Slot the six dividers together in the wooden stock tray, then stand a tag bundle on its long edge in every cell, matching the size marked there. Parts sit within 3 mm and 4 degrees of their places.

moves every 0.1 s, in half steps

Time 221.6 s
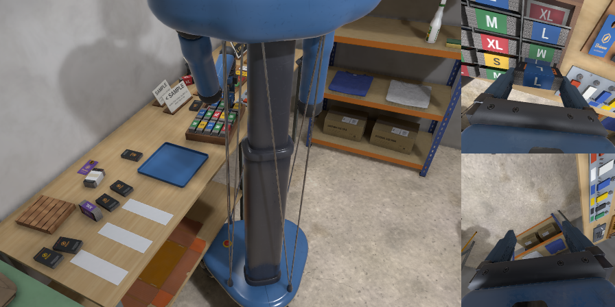C539 R590703634507595531430482569094e571691549 L492737647500600500529500596089e473684570

hold
hold
hold
L500508500
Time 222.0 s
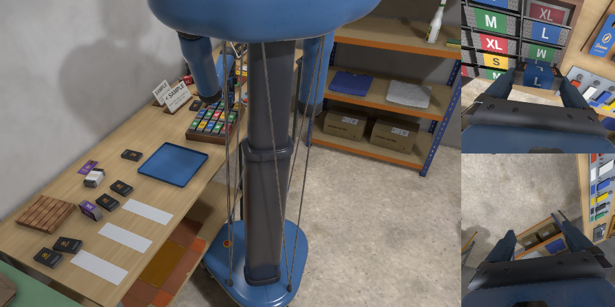C539 R590703634507595531430482569094e571691549 L492738648500600500529500596089e473684570

L500520500
L500530500
L499536502
L499530502
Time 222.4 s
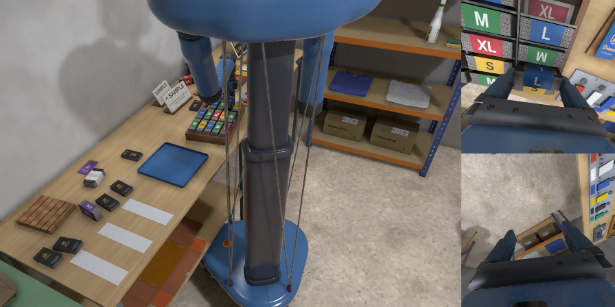C539 R590703634507595531430482569094e571691549 L491745648500600500529500596089e473684570

L501520503
L501518503
L500520500
L499518497
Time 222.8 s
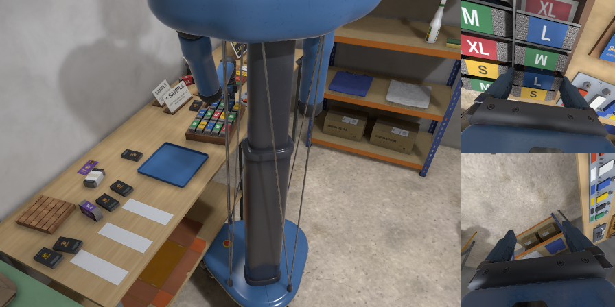C539 R590703634507595531430482569094e571691549 L492749648500600500529500596089e473684571

L499514497
L499508497
hold
hold
L500502500500502500510
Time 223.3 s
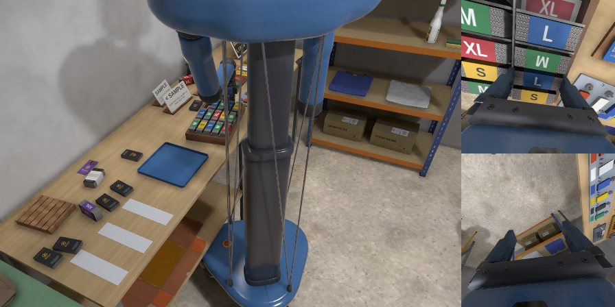C539 R590703634507595531430482569094e571691549 L491751648500600500529500596089e473684571

L500502500500502500503
L500496500
L500488500
L500476500
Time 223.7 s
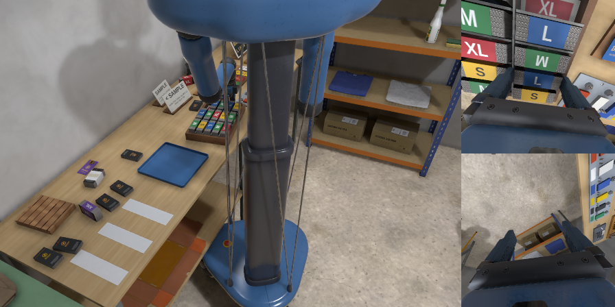C539 R590703634507595531430482569094e571691549 L491750648500600500530500595094e473684570

L501460498
L499444487
L493428467
L488426453501500498500
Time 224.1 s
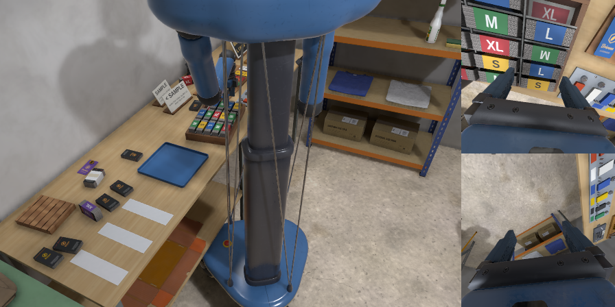C539 R590703634507595531430482569094e571691549 L491738645500600500530500595092e472685567

L486434443503500499500
L487448446
L490458455
L493472467
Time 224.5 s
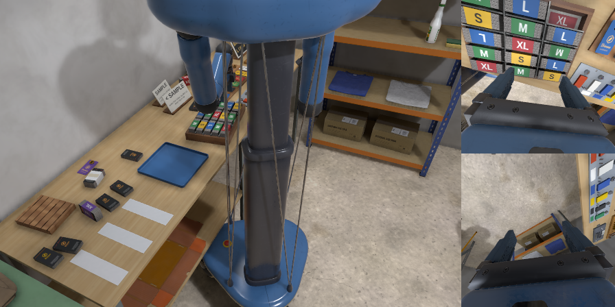C539 R590703633507595531430482569094e571691549 L488726633501600502530498595092e469688557

L496484481
L498494493
L499498497
hold
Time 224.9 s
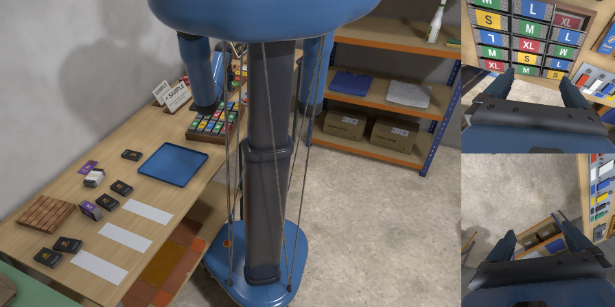C539 R590703634507595531430482569094e571691549 L487723631501600501530498595092e469689556

hold
hold
B499497498
B497490491
B494480481
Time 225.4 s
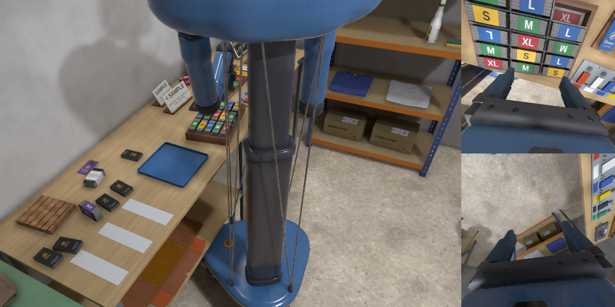C539 R592703633508595531431482570094e573691549 L490724631501600501531498595092e471689556

B491470472
B488463467
B487460464
B487461464
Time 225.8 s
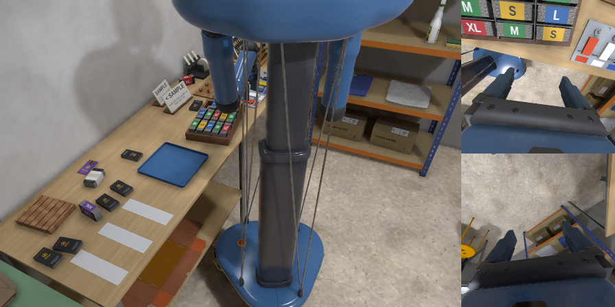C539 R623703620510595530439482577094e591691540 L521723630501600501541499591092e490689558

B488466467
B491473474
L491500501 B494482482
B498492491
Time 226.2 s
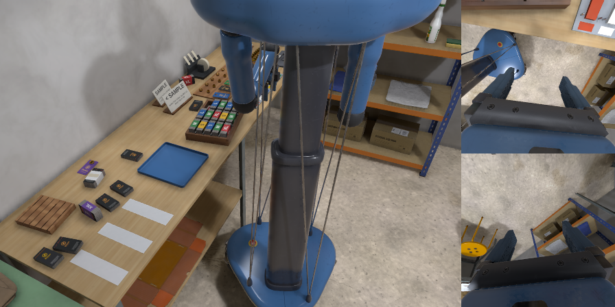C539 R641703610512595530445482581094e605691532 L540723627500600501548499588092e506688557

B503497492
B510493483
B518486467
B524480454
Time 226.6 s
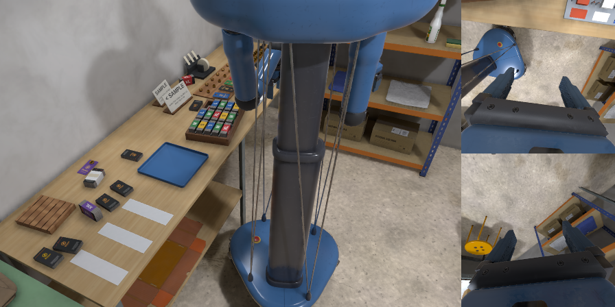C539 R649702608516594529451482585094e610691532 L550723633502600501554498584092e512689563

B529475445
B532471439
B532471437
B530473439
